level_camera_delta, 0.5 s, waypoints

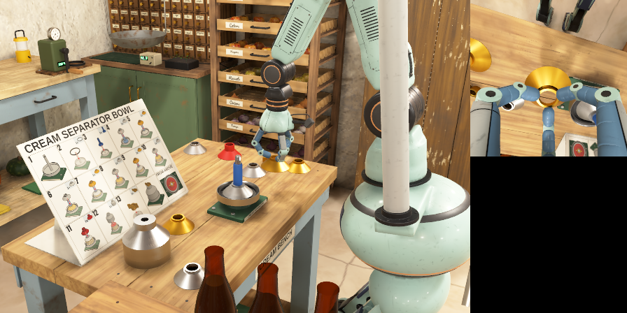R 112 552 1289, 0 100 1, -70 1 -71, 27, tips 0 -23 132, 19 10 132, -18 10 132. Base. Camera 1480, 0 39 92, 100 0 0

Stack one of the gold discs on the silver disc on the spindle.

R435419447499500500485t500508496i489495494m511494493 B500500500
